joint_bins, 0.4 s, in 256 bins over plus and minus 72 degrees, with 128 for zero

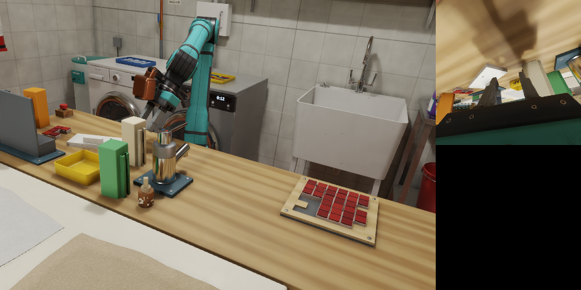R joints -9 -24 127 -31 50 53, 511 -25 74, 55 -30 -78, 49 87 1, 45. Camera 1385 408 441, -89 -20 -40, -25 96 8

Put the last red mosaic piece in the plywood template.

143 132 125 121 135 145 104
